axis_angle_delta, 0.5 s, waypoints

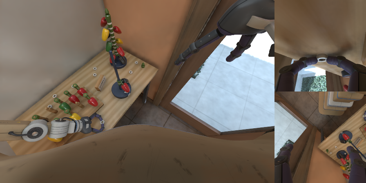R 267 -200 1235, 15 0 -99, -3 100 0, 126, tips 0 -75 146, 0 74 147. L 198 207 783, 21 -55 -81, 94 35 0, 18, tips 0 22 130, 0 -13 131. Base. Camera 78 -3 1436, 45 -3 -89, -6 -100 0

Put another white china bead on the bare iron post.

right position: 0.0 0.0 0.0; thumb: 0.0 0.0 0.0; index: 0.0 0.0 0.0
left position: 8.1 -3.1 14.9; rotation: 0.14 0.05 0.99 4.3; gripper: 0.3; thumb: 0.0 -1.3 -0.6; index: 0.0 1.9 -1.2
base: 0.0 0.0 0.0
